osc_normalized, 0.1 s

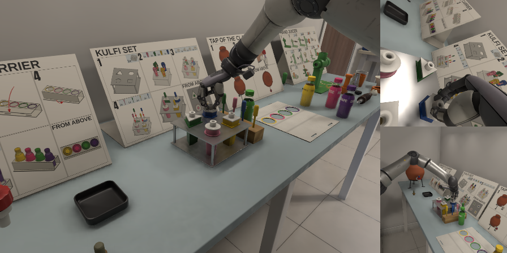R 522 -409 108, 0 1 -100, 98 18 1, 9, tips 13 26 104, 20 46 105, 6 49 105, -9 36 47. Base. Camera 382 286 399, 25 -85 -46, -96 -29 2

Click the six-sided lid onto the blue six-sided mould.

[0.003, -0.003, 0.029, 0.000, 0.000, 0.000, 1.00, 0.000, 0.000, 0.000, 0.000, 0.000, 0.000, 0.000, 0.000, 0.000, 0.000, 0.000, 0.000, 0.000, 0.000, 0.000]
